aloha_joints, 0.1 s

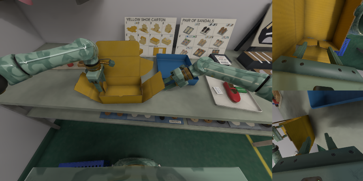R joints 82 51 -89 87 145 -65 33, 524 -165 72, -2 75 -67, 1 -67 -75, 47. L joints 92 40 -87 96 118 -106 -3, 519 195 93, 0 -1 -100, -100 4 0, 69. Torso joints 286. Base. Head 0 52. Camera 161 -1 494, 62 0 -79, 0 -100 0
[1.604, 0.701, -1.526, 1.680, 2.061, -1.855, -0.045, 0.63, 1.429, 0.890, -1.545, 1.520, 2.523, -1.131, 0.581, 0.43, 0.286, 0.000, 0.000, 0.000, -0.001, 0.908]

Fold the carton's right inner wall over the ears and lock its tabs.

[1.592, 0.697, -1.527, 1.671, 2.052, -1.847, -0.055, 0.63, 1.422, 0.863, -1.553, 1.527, 2.487, -1.091, 0.592, 0.43, 0.285, 0.000, 0.000, 0.000, 0.001, 0.908]
